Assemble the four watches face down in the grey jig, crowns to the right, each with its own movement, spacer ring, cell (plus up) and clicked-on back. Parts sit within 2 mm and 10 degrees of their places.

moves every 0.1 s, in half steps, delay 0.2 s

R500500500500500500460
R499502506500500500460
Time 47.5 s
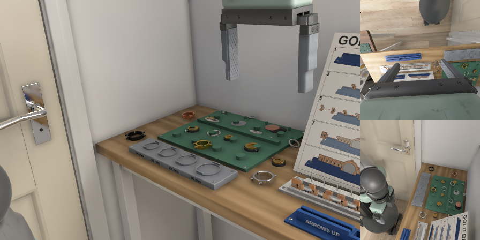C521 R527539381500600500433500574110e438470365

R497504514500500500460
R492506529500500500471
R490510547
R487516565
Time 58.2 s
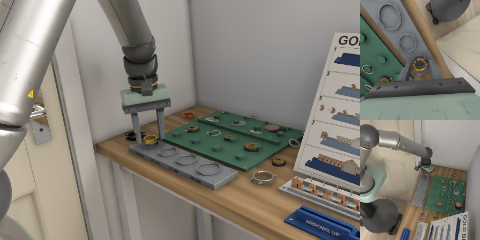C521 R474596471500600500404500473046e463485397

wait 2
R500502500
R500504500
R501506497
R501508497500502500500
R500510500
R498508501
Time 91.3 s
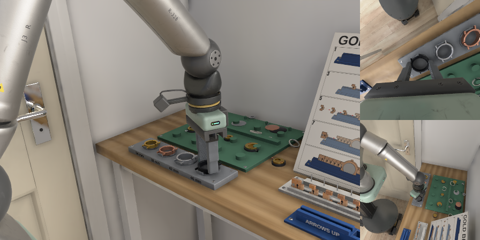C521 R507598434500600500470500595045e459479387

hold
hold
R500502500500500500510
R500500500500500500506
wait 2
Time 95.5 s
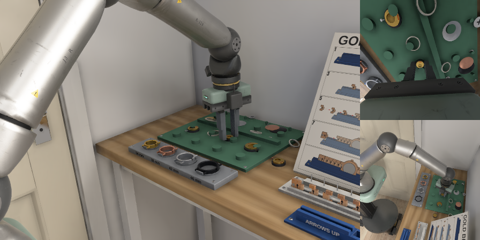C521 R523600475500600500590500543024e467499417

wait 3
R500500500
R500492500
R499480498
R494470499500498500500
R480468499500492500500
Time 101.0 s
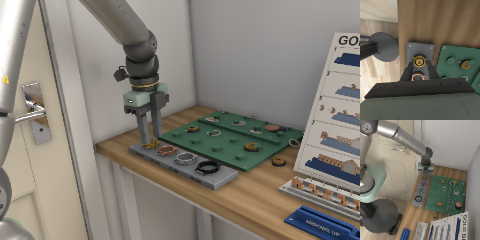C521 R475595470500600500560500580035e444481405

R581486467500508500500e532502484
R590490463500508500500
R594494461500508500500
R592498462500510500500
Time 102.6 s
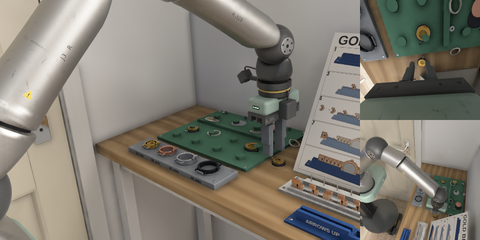C521 R544597442499600500578500562028e476495401

hold
R500502500
hold
hold
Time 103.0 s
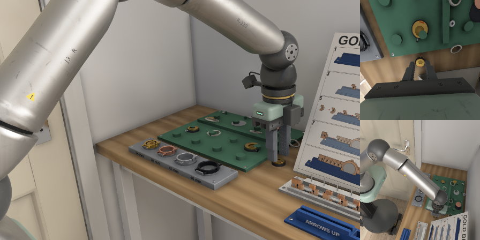C521 R545599441500600499579500561028e477496402

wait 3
R500502500
hold
R502506499
R502508499
R501508502
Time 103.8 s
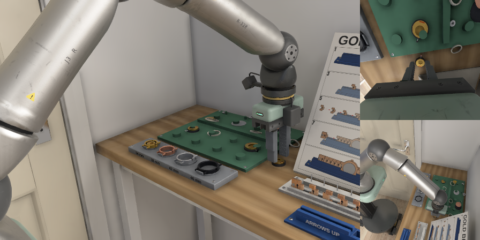C521 R545600441500600500579500561028e477497402

R500508500
R500506500
R500504500
R500502500501500502493
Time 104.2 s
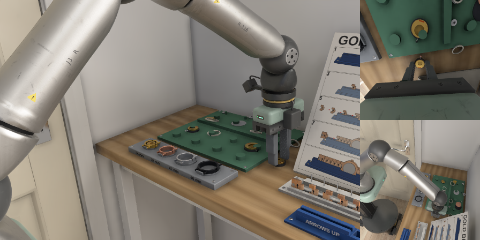C521 R546602441500600500579500561028e478497402

hold
R500502500500500500500
hold
hold
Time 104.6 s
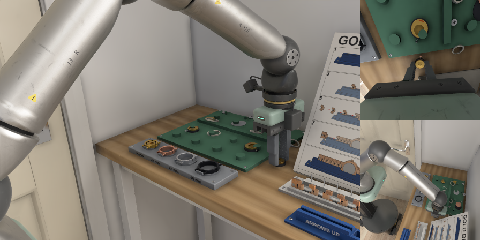C521 R546602441500600500579500561024e478498402

hold
R500498500
R498492501
R498480501
R496470500500498500500
R488470503500492500500
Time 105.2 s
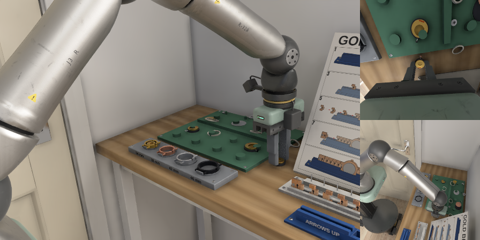C521 R546601441500600500579500561024e478497402

R478474507500484500500
R472476508500476500500
R469480508500472500500
R466484510500464500500
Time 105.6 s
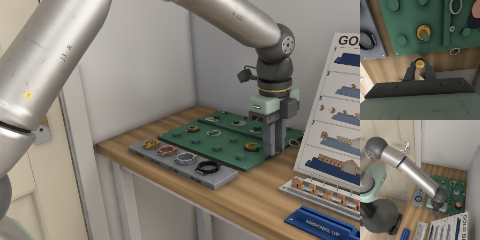C521 R543595442500600500575500566024e475494401

R466488510500458500500
R466490510500452500500
R466492510500448500500
R464492511500444500500
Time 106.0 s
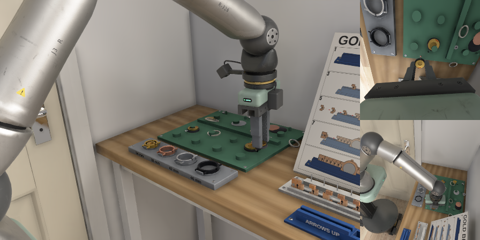C521 R536591444500600500555500584024e470490398

R464492511501440502500e493488481
R464494511501436502500e494490480
R463494509500432500500e492490484
R462496510500430500500
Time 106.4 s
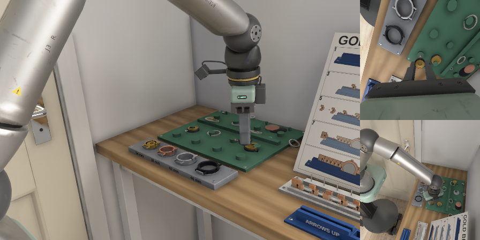C521 R528590447500600500515500599024e468487395

R464496511500428500500
R466496510500428500500
R463498509498426501500
R464498511500424500500
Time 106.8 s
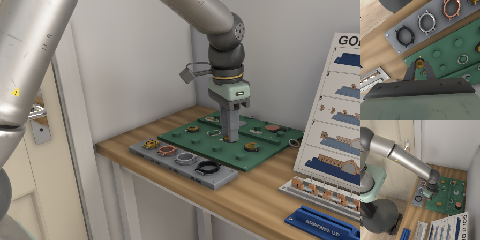C521 R520589449500600501462500592024e466484392

R464498511500424500500
R464498511500426500500
R464500511500426500500
R463502509500426500500
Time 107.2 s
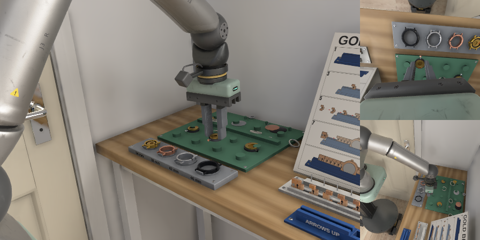C521 R512588451500600500418500557024e464483390

R463502509500428500500
R464502511500432500500
R464502511500434500500
R463502512500438500500e506500491
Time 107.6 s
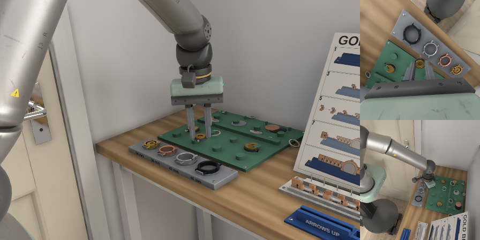C521 R503588454500600500400500504024e464482388

R464504511500442500500e507500493
R465506508500446500500
R463508509500450500500
R464508511500456500500
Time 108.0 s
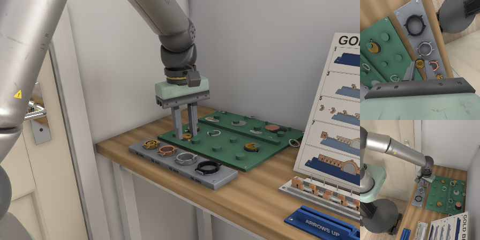C521 R496589456500600500410500457024e464482386

R467512512501464502500
R470514510501470502500
R477516505500474500500
R485514503500482500500
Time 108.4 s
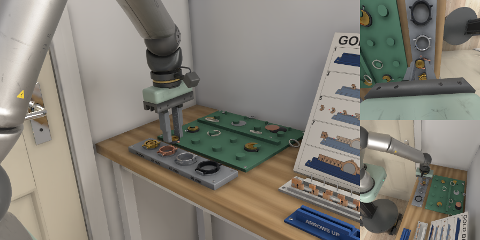C521 R488591459500600501430500429024e464482387

R494510502500492500500
R498504501500496500500
R500502500
hold
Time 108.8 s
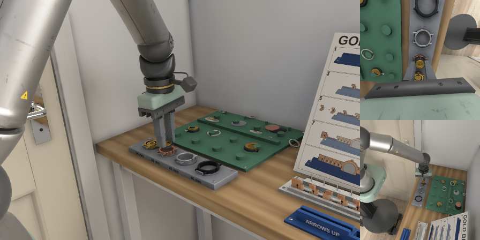C521 R484594459500600501440500420024e465483388

hold
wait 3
R500502500
R498504501
R498506501498502501500
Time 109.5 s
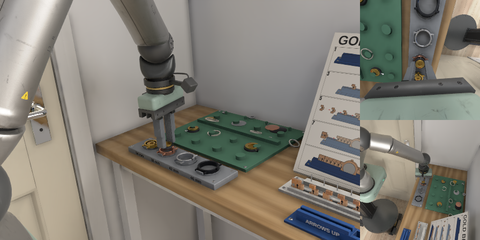C521 R484594459500600501441500419024e466483388

R500508500
R500510500
R500510500
R500508500
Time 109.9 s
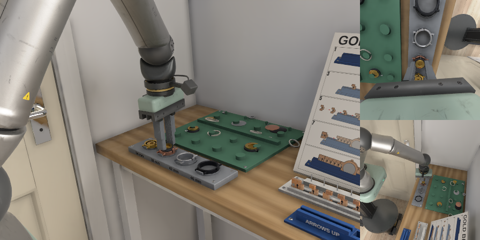C521 R484596459499600500440500420024e466483389

R500504500
hold
hold
R500500500500500500506
hold
